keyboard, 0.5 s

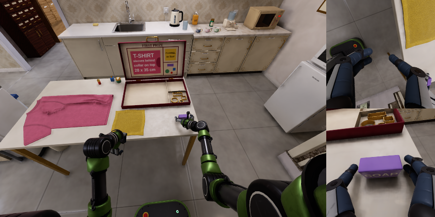R 164 817 620, -6 55 83, 100 0 7, 105, tips 0 -62 145, 12 60 147, -12 60 147. L -230 674 313, -2 99 17, 33 -15 93, 37, tips 0 28 145, 12 -26 147, -12 -27 146. Base. Head -6 49. Camera 847, 0 75 66, 100 0 0

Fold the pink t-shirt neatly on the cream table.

R> d3 r40 s42 k1 e2 j1
